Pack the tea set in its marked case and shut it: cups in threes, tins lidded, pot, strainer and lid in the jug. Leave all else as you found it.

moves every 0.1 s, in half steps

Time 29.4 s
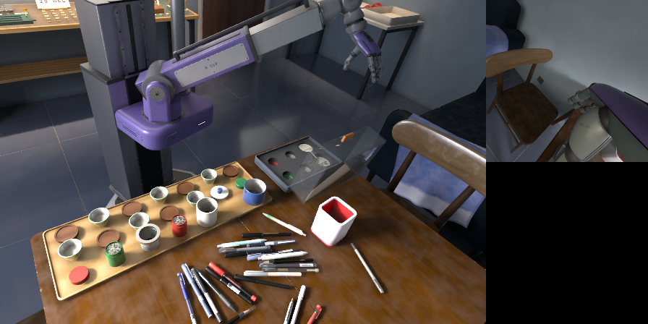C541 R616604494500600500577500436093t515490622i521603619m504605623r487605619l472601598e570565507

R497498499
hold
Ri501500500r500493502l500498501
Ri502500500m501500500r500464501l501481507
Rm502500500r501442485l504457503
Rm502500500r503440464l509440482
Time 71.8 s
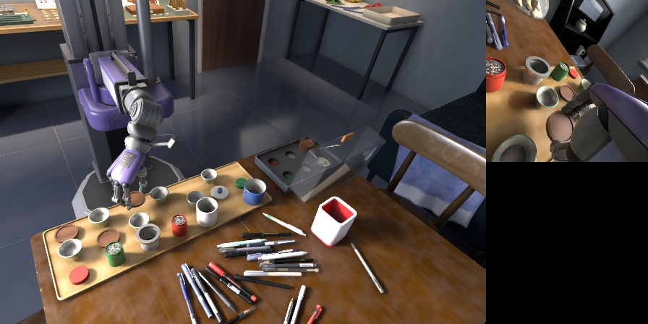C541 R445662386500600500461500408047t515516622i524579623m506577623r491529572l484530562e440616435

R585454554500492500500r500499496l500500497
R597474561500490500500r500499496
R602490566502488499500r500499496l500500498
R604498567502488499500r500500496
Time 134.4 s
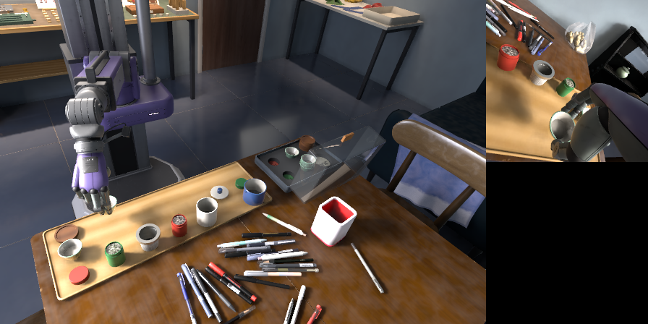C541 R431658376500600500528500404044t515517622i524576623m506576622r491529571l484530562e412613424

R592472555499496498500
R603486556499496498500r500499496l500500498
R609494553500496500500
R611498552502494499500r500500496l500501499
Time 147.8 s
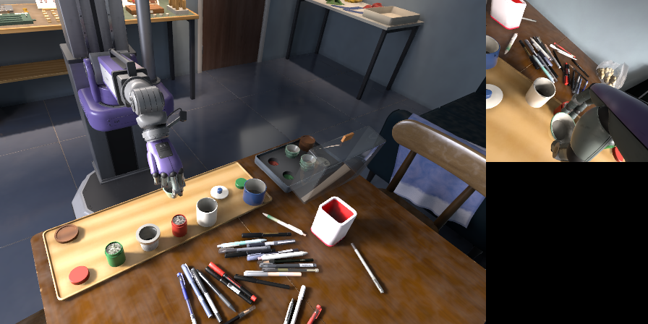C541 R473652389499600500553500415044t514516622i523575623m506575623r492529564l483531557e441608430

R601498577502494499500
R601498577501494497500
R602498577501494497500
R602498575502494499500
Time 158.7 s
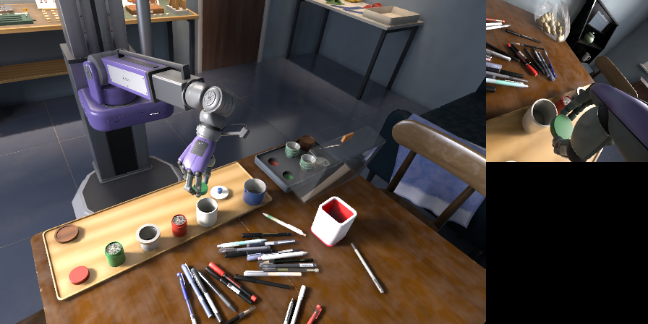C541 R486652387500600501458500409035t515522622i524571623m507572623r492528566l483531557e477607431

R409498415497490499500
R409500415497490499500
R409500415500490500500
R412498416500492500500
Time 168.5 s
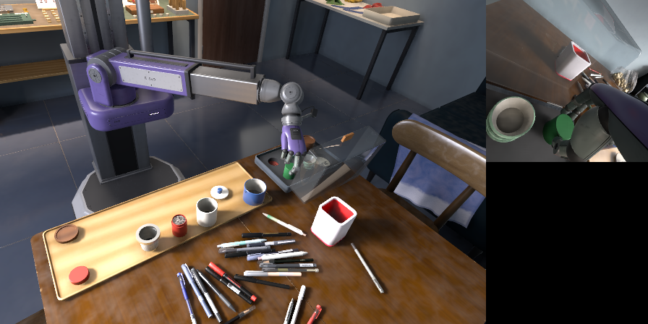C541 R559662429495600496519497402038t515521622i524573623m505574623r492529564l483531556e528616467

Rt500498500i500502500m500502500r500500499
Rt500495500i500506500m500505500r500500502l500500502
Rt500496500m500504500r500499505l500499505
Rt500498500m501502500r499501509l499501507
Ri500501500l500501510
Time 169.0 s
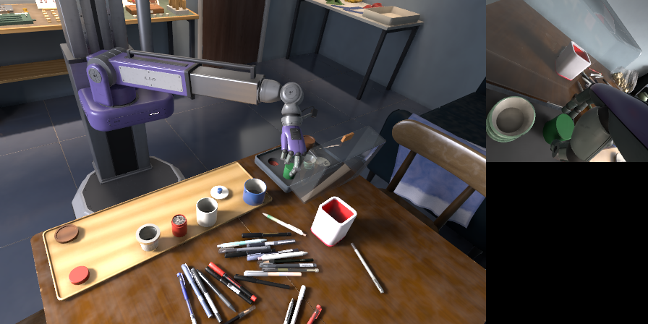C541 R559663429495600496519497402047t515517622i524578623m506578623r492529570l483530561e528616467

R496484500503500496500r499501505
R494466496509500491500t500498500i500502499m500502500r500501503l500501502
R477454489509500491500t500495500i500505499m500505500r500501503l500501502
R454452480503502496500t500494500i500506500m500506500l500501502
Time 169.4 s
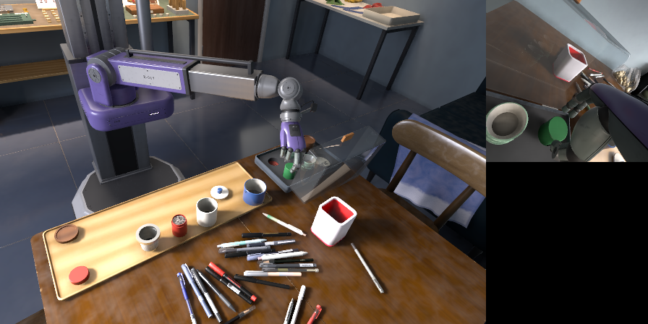C541 R557657428500600500518500402051t515515622i524581623m506580623r492530576l482532567e525610464

R423462467500506500500t500495500r500501502l500501504
R400476456500506500500l500500502
R385488448500508500500m500501500l500500502
R380496448500508500500
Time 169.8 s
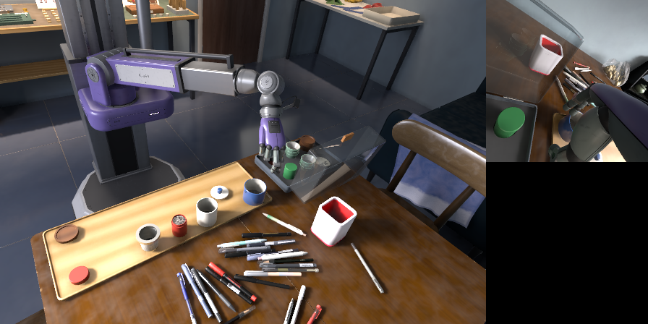C541 R537651420500600500514500401060t515510622i524585623m506585623r491531578l482532570e508606458

R380498446500508500500
R381498445500510500500
R381498445498512501500
R382498447499512503500
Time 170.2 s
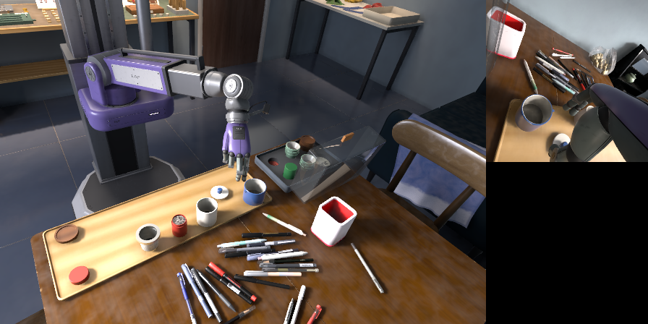C541 R512651408501600500507500400060t515510622i524585623m506585623r492531578l482532570e486606450

R380498448499512503500
R380498448500512500500
R382498447500512500500
R382498447498512501500
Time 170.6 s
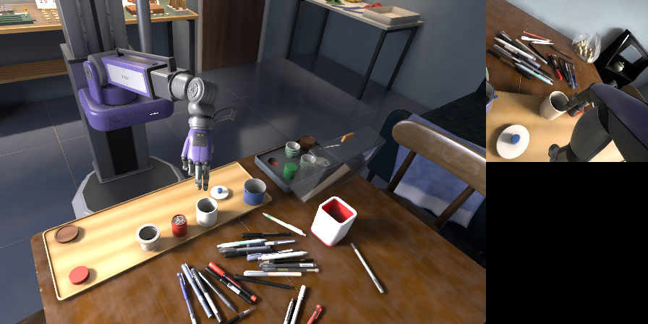C541 R487651396501600501498501400060t515510622i524585623m506585623r492531578l482532570e466607441

R382498447499512503500
R382498447499512503500
R381498445498512501500
R382500447498510501500
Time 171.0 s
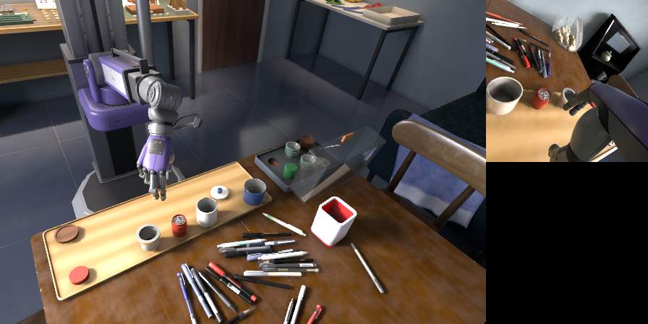C541 R461651385501600500490500401060t515510622i524585623m506585623r492531578l482532570e447607433

R382500447501510502500
R382498447501512502500
R382498447498512501500
R382500447498510501500
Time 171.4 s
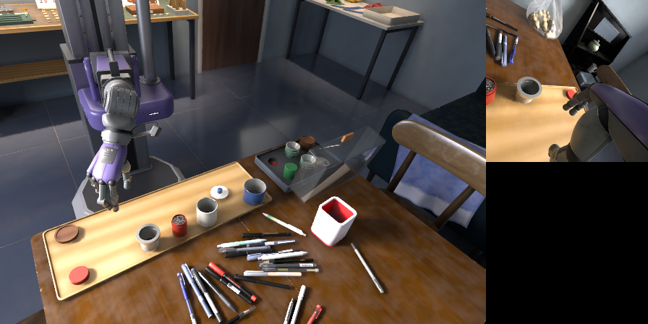C541 R436651373501600501482501402060t515510622i524585623m506585623r492531578l482532570e428607424

R385508448498508501500
R388520448498508501500
R403540457499508503500
R428558467499506503500
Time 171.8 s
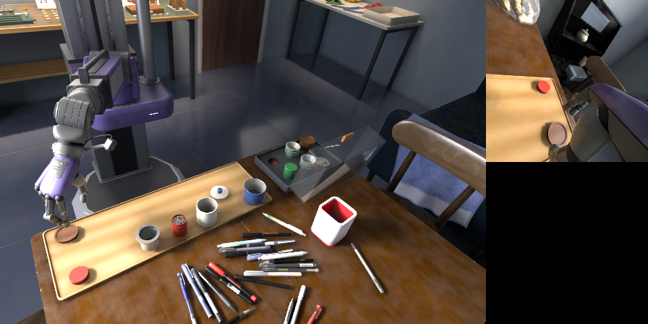C541 R413656363501600500476501403060t515510622i524585623m506585623r492531578l482532570e410611414

R459558480
R479548490498502501500
R495530498500502500500
hold
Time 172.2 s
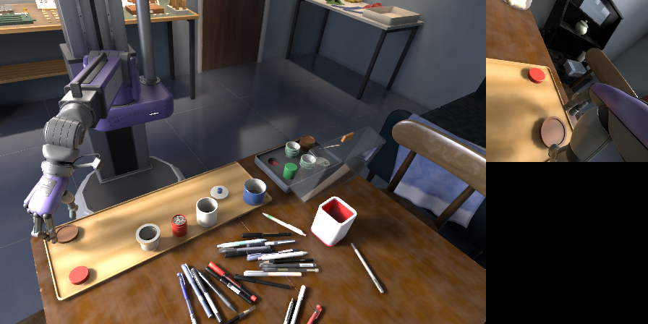C541 R407666360500600500475500403060t515510622i524585623m506585623r492531578l482532570e406619412

hold
hold
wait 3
R501500502
hold
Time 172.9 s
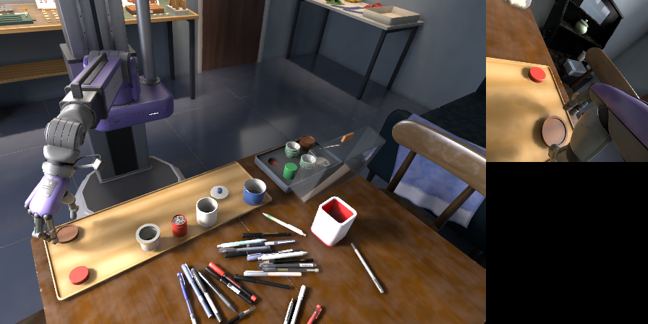C541 R407667360500600500474500403060t515510622i524585623m506585623r492531578l482532570e406619412

hold
R500510500
R500524500
R498528501
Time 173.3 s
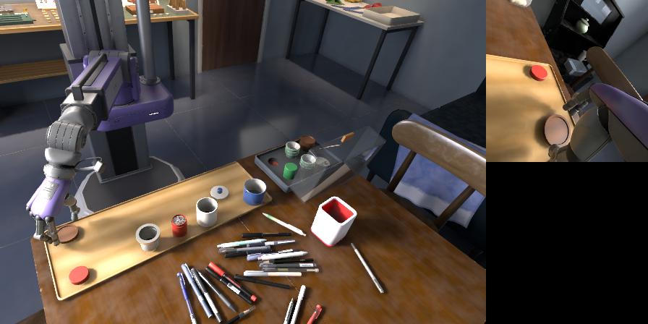C541 R407669360500600500474500403060t515510622i524585623m506585623r492531578l482532570e407622412

R498524501t500501500m500498500
R498514501t500504500i500497500m500495500
R500504500t500504500i500493500
Rt500504500i500491500m500495500
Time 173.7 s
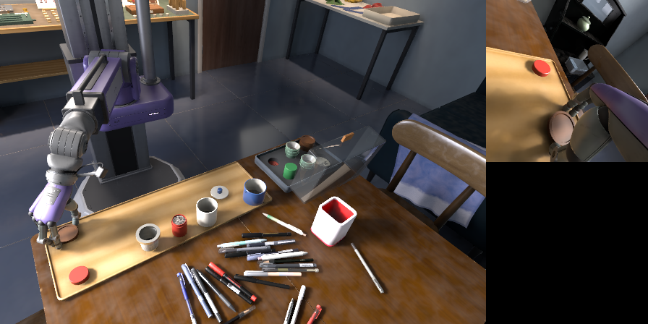C541 R407673360500600500474500403054t515512622i524582623m506581623r492531578l482532570e406624412

Ri500498500m500495500
Rt500503500i500503500
Ri500501500m500499500r500500499
Rt501509499i500496500m500496499r500499496l501500497
R498496501t501514497i499493499m500493498l501499496
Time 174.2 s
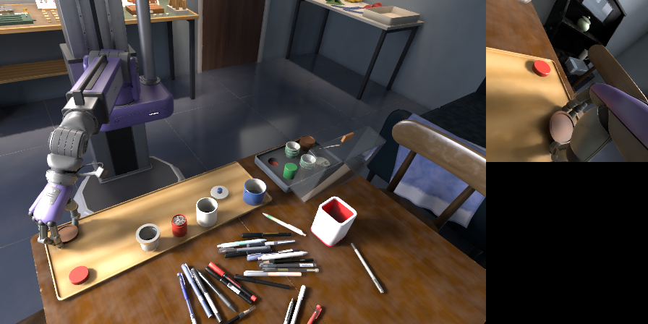C541 R407673360500600500474500403050t515514622i524579623m506579623r492531578l482532569e407624412

R498482501r500499496l502499496
R502462504t501515497i499492499m500490498r500499496l502499496
R513436509500498500500r500499496l501500496
R527420518500496500500r500499496l501499496
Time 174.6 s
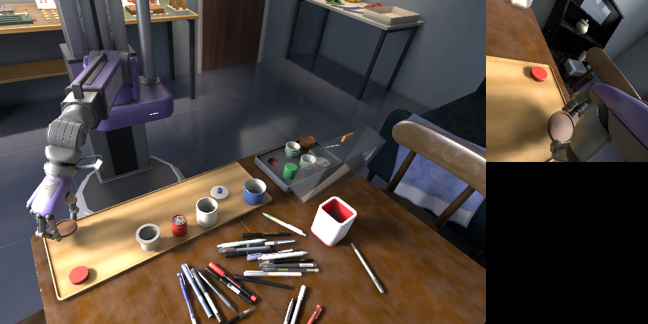C541 R408665361500600500475500403047t515516622i523578623m507578623r492530573l484531564e407618413

R553424534500494500500r500499496l501499496
R576438550500494500500t500515497i500493500r500499496l501500496
R593462561500494500500
R602482566500492500500r500499496
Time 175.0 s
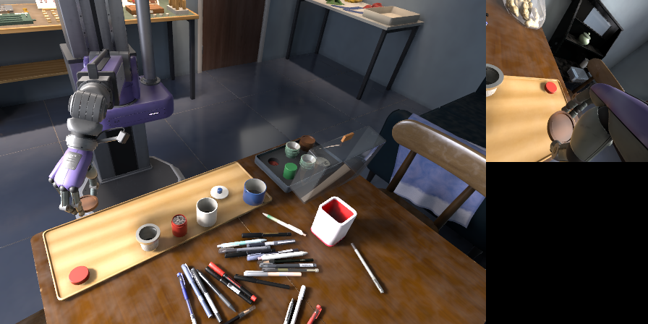C541 R423652370500600500479500402047t515515622i524577623m507578623r492529569l484531559e419608422

R605494568500490500500r500500496l500500498
R607500568502490499500
R607500568502490499500
R608500569502490499500r500500497
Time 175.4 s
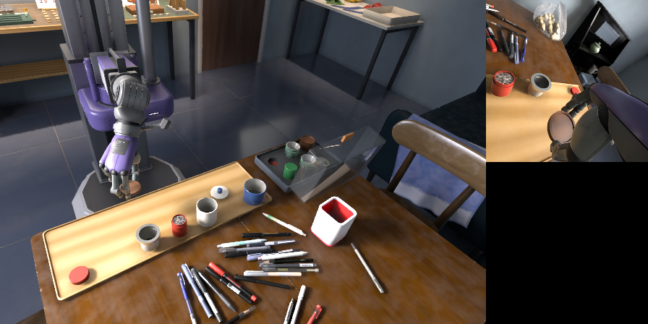C541 R446651385499600500486499401047t515515622i524577623m507578623r492529566l484531556e435607434

R606500570501490497500
R605500568501490497500
R608500569502488499500
R608502569502488499500
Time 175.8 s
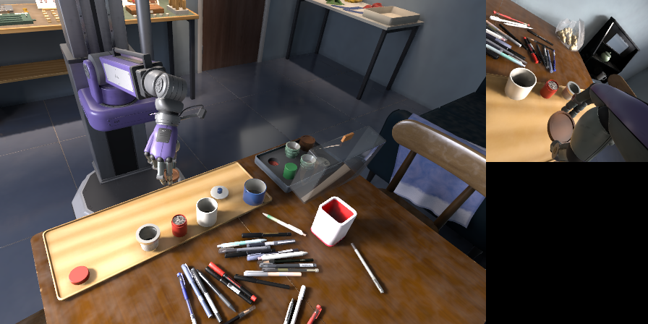C541 R469651400499600500493499400047t515515622i524577623m507578623r492528565l484531556e452607446

R607500568501488497500
R608500569501488497500
R606500570502488499500
R607500568502490499500
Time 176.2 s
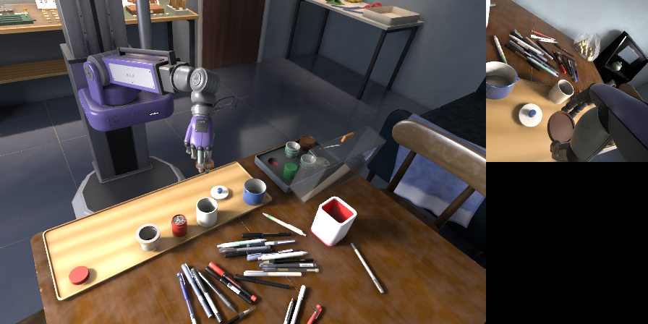C541 R492651415499600499502499400047t515515622i524577623m507578623r492528565l484531556e469607458

R607500568502490499500
R605500568502488499500
R605500568501488497500
R605500568501488497500
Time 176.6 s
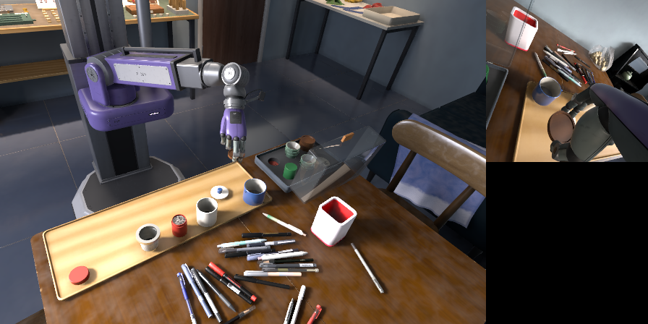C541 R515651429499600499509499400047t515515622i524577623m507578623r492528565l484531556e487607468

R604500567502490499500
R607500568502490499500
R607498568501490497500
R604498567501490497500
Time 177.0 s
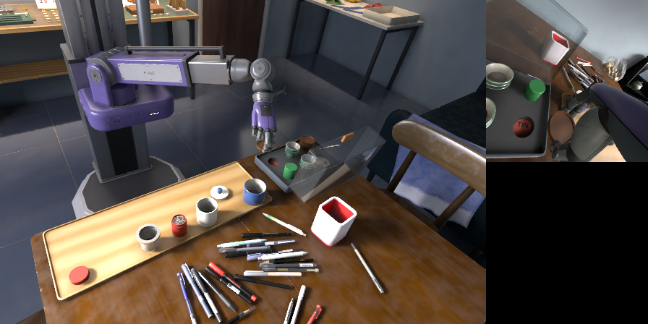C541 R538651444499600500517500401047t515515622i524577623m507578623r492528565l484531556e507606479

R604500567502490499500
R605500568502492499500
R605498568501492497500
R603498568501492497500
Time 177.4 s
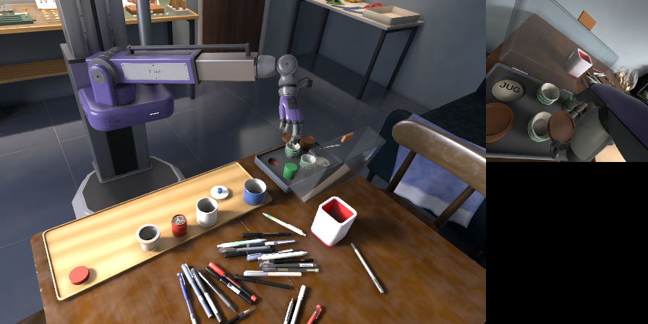C541 R562651459499600500523500403047t515515622i524577623m507578623r492528565l484531556e527606490

R592504559500494500500
R578512550500496500500t502515497
R553520534501496497500
R527522518
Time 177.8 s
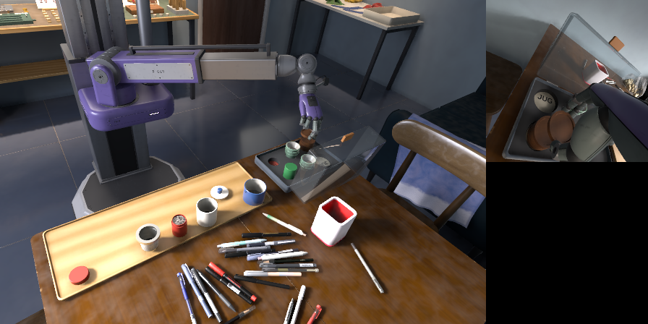C541 R578654470499600500526500404047t516515622i524577623m507577623r492528565l484531556e543608499

R507514505
hold
hold
R497498499
hold
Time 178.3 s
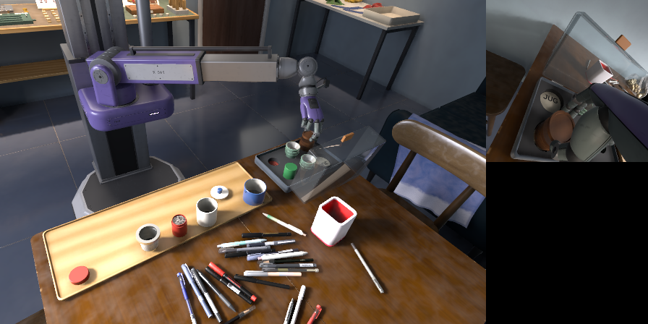C541 R580656471500600500527500404047t516515622i524577623m507577623r492528565l484531556e544609500

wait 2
R497496499
Rt500515497
hold
R497498499
hold
R498500501
R499504503
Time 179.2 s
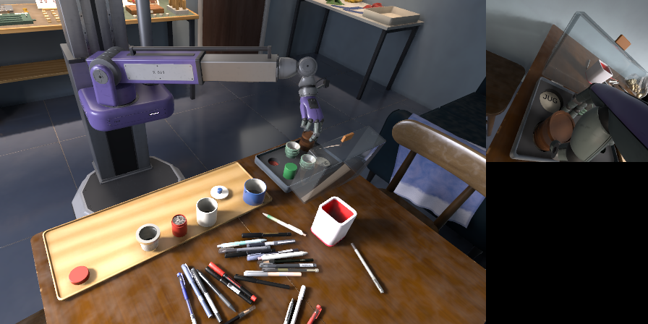C541 R580656471500600500527500404047t516515622i524577623m507577623r492528565l484531556e543610499

R499508503
R498508501
R498508501
R498508501
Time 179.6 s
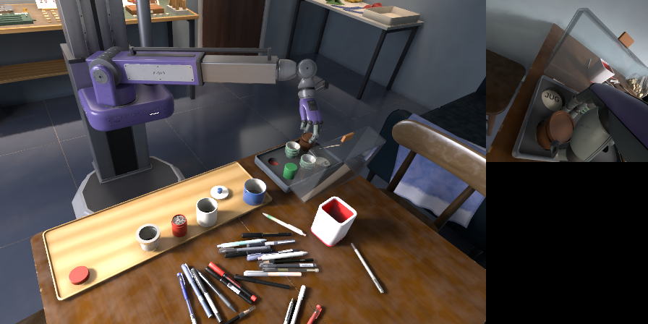C541 R580659471500600500527500404047t516515622i524577623m507577623r492528565l484531556e543612500

R498508501
R497506499
hold
hold
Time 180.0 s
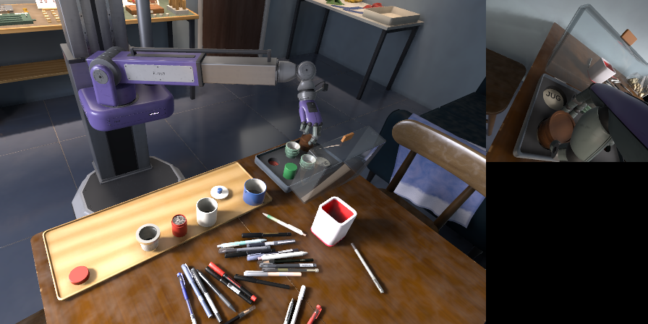C541 R580660471500600500527500404047t516515622i524577623m507577623r492528565l484531556e543613500

hold
Rt500508499i499497500m500495499r500500499
Rt501500500i500499500m500501500r500500499
Rt500499500i500501500r499500500
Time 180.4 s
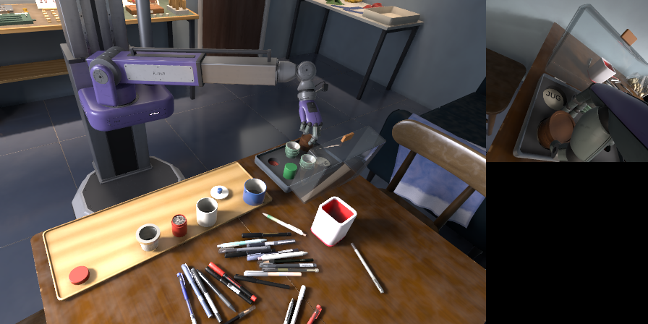C541 R580660471500600500527500404048t516515622i524578623m507578623r492528565l484531556e543613500

Rr499500500
Rt500499500i500501500m500501500r500500499
Rt500499500i500501500r500500499
R498498501t500495500i500505500m500505500r501500500l500500501
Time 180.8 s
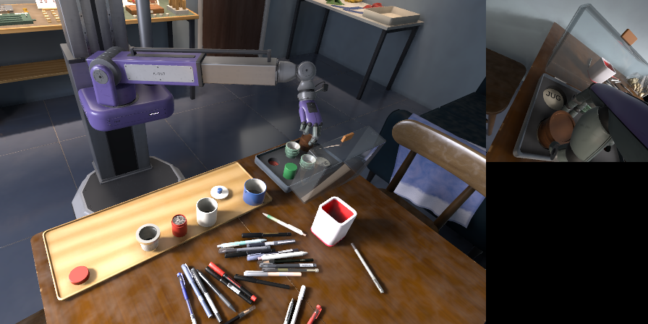C541 R580660471500600500527500404052t516513622i524580623m507580623r492528565l484531556e543613500

Rt499495500i500505500r500500504l499500505
Rt499498500r499502509l500499507
Rt499501500l499501509
R497488499r500501505l500501505
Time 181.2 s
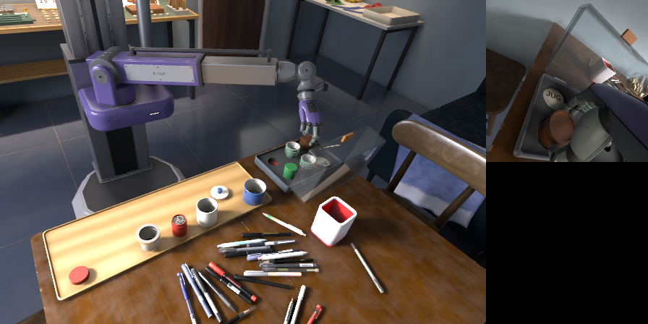C541 R580660471500600500527500404060t515510622i524584623m507584623r492530573l483530563e543613500

R497472499r500501503l500501503
R486462489500502500500t500504500i500499500m500496500r500501504l500502506
R466464472t500505500i500497500m500495500
R442472451500506500500
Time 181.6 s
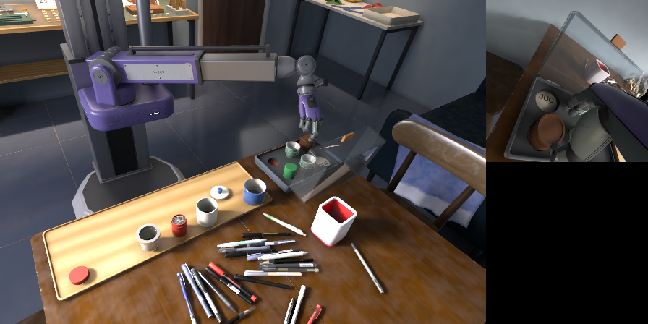C541 R578655470500600500526500403056t515512622i524584623m507582623r492531577l482532568e541608498

R421484430500508500500t500503500
R409494420500510500500i500498500l500500501
R406498417500512500500i500498500
R405498415498512501500t500498500i500502500
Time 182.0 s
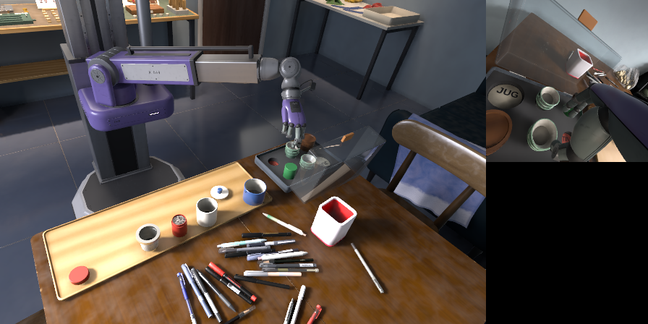C541 R558652452500600501519500402049t515516622i524580623m507579623r491531579l482532570e525606484

R405498415498512501500t500503500i499500500m500497500r500500498l500500499
R405498415500514500500t500499500i500501500m499500500r500500499l500500501
R405498415500514500500t500501500i500498500l500500501
R405498415498516501500t500499500m500501500
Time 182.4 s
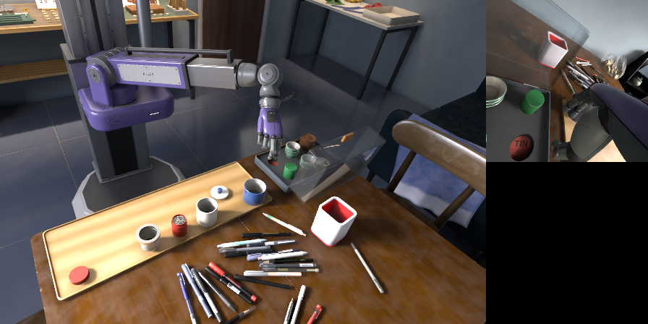C541 R538652434501600501509501400049t515516622i524581623m506579623r491531578l482532570e508607470

R404498414499516503500
R405498415499516503500t500503500i500501500m500498500
R405498415498516501500t501510498i499499500m500495499r500499496l501500497
R405498415498518501500t500499500i500501500m500501500r500500499l501500500
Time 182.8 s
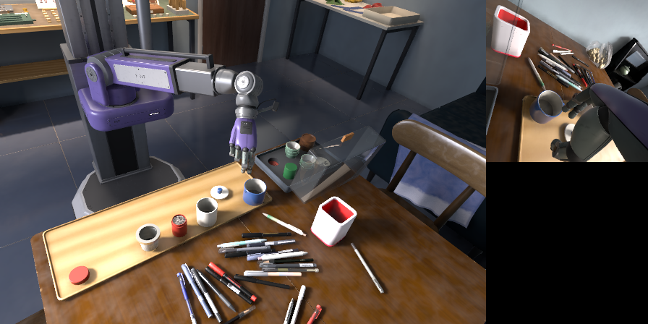C541 R518652415500600500498500400044t515519622i524580623m506577623r492531578l482532570e493607456

R405498415500518500500t500499500i500502500m500501500l500500501
R405498415500518500500t499495501i500499500m500503501r500500501
R405498415498518501500m500501500
R403498416498518501500t500498500
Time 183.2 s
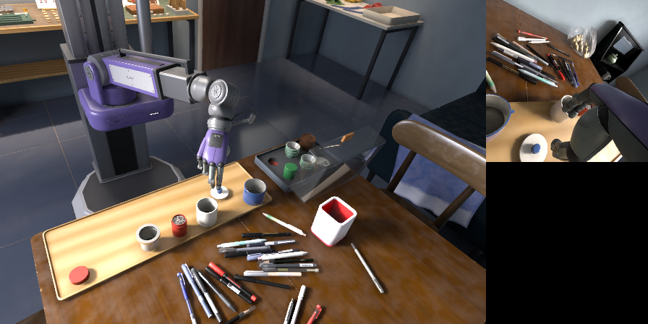C541 R497652397500600501484501401047t515517622i524580623m506579623r492531578l482532570e479607441

R403498416498516501500
R405498415498516501500
R405498415498518501500
R405498415498518501500
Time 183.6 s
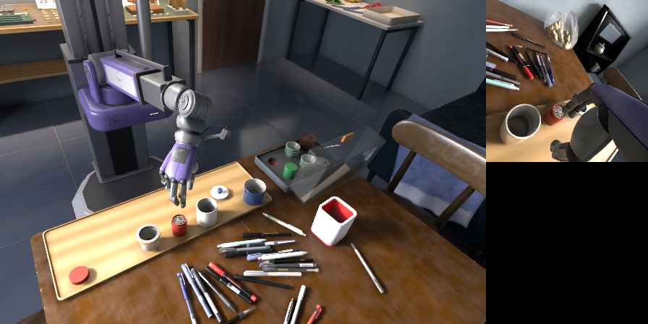C541 R477652378501600500472500404048t515516622i523579623m506579623r492531578l482532570e465607425

R405498415499516503500
R405498415499514503500
R405498415500514500500
R407498416500514500500
